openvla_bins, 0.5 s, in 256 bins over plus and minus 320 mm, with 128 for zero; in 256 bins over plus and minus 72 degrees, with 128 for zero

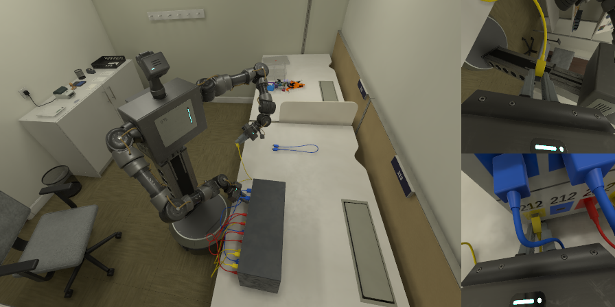R 96 271 1259, 75 56 35, -21 71 -67, 15. L 47 -69 1338, -75 65 11, -53 -49 -69, 15. Base. Camera 1127, -9 -70 -71

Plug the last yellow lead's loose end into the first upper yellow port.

128 128 128 128 128 128 0 147 160 95 118 164 120 0 128 128 128
